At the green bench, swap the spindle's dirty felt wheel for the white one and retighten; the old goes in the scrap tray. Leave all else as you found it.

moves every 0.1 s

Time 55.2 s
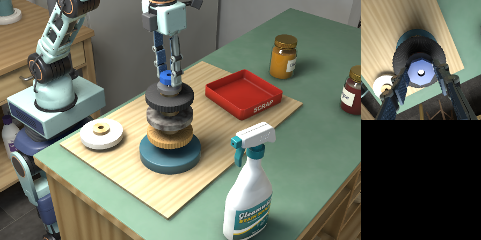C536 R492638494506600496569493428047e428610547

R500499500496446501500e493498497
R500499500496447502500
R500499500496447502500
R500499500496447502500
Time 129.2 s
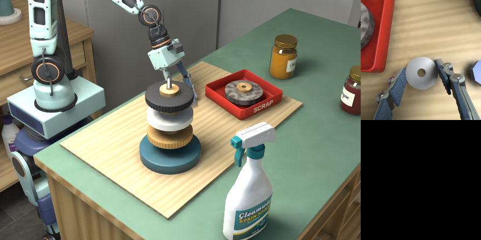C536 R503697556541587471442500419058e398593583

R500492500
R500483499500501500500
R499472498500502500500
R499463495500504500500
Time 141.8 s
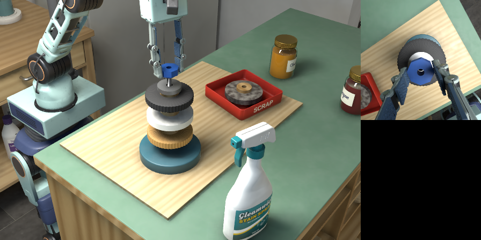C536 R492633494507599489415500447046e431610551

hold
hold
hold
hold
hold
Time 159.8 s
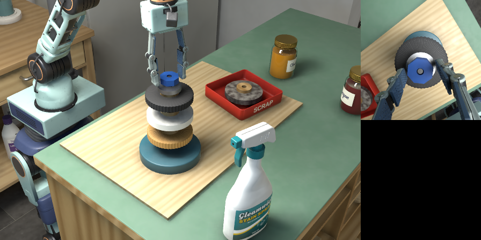C536 R492638494505600494417501444059e429609549

R500500499499481501500
R500499501500496500500
hold
R500500500500500500484
hold
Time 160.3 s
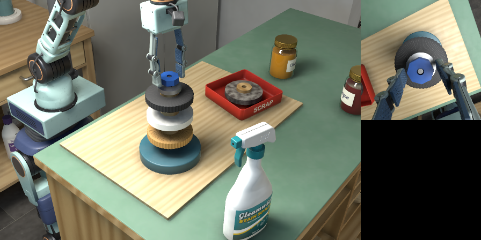C536 R492638494505600493423500437059e428609549

hold
hold
hold
hold
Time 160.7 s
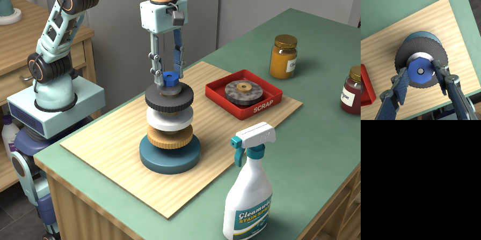C536 R492638494506600494423500437047e428609549

R500501499500513499495
R500501499502534498500
R500501499503549497500
R499500499503553496500
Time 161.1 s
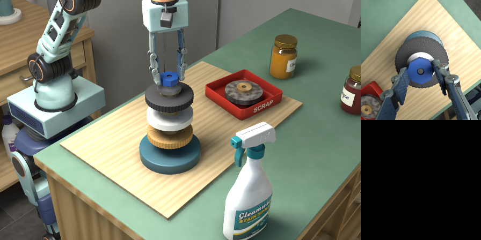C536 R492638494504600494403503476047e430610549

R499500499502554495500
R499500499502555495500
R499500500502555495500e502498507
R499499500502555495500
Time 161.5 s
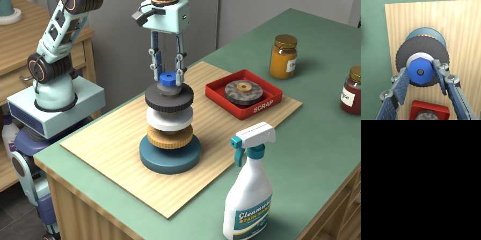C536 R492638494504600494411507545047e431610551

R499499500502555495500
R499499500502555495500
R499499500502554496500
R499499500502554497500
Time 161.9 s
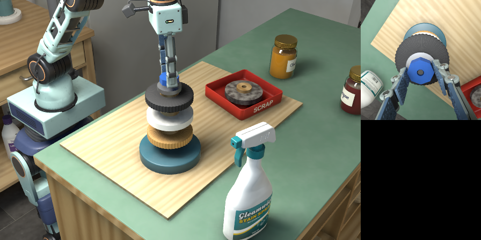C536 R492639494506600494483507598047e431610552

R499499500502554496500
R499499500503554496500
R499500500503554496500
R499500500503554496500
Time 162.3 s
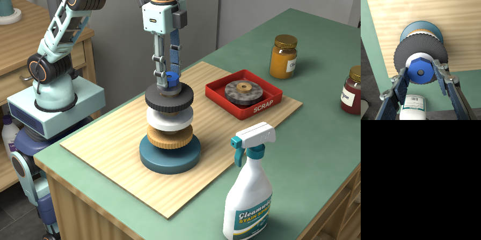C536 R492638494505600493561503579047e433610554

R499500500503553496500
R499500500504554495500
R499501499504554495500
R499500500503554495500
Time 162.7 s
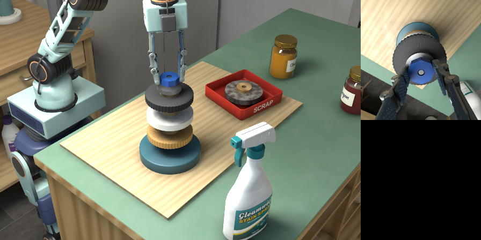C536 R492639494505600493600496509047e434611554

R499500500503554495500e504500506
R499500500503554495500
R499499499502554495500
R499499499502554495500
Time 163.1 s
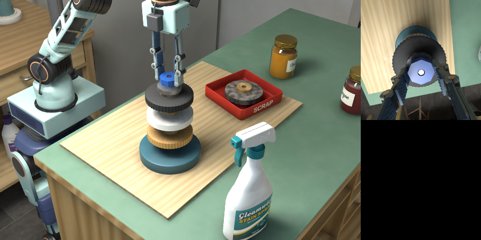C536 R492639494504600494575493434047e437612555

R499499500502554495500
R498499500501554495500
R498499500501554496500
R498499500502555496500
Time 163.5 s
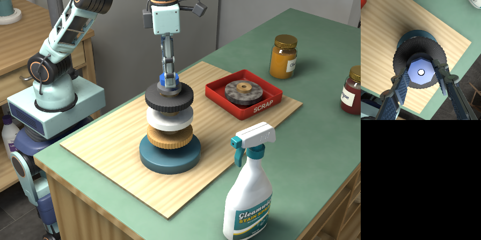C536 R492639494505600494502494400047e437612556

R498499500502554496500
R498499500503554496500
R499499500502543497500
R499500500501520499500
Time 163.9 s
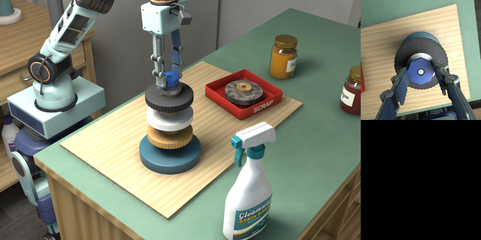C536 R492639494505600493433498426046e439612558

R499500500501505499500
hold
hold
R499500500501500500513
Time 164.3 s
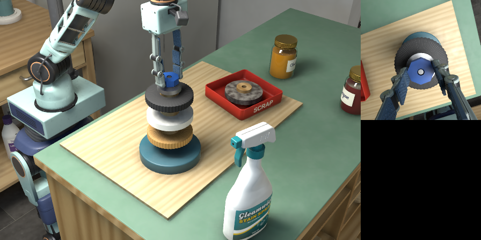C536 R492639494505600493430499429046e439612558

hold
hold
hold
hold
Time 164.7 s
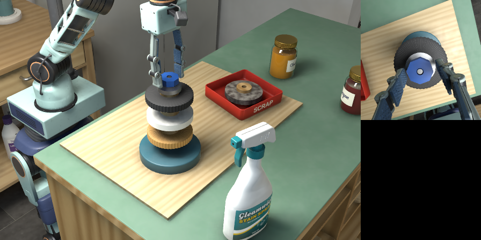C536 R492639494505600494429499429059e439612557

R500500500
R500500500499487501500
R500500500498465502500
R500500500497451503500
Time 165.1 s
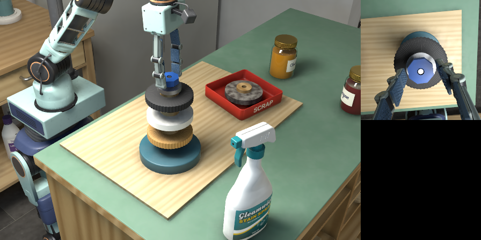C536 R492639494506600493458496410059e438612557

R499500500497448504500
R500500500497446504500
R500500500497446504500
R500500500498447504500e499500499
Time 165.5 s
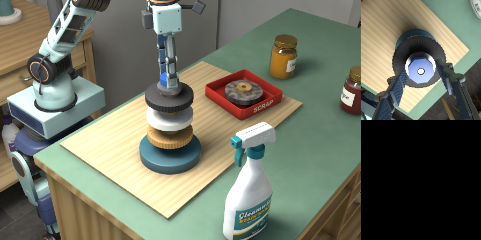C536 R491639494505600493538492408059e436611557

R500500500498447504500
R501500500497447503500
R500500500497446503500
R499499500497446504500
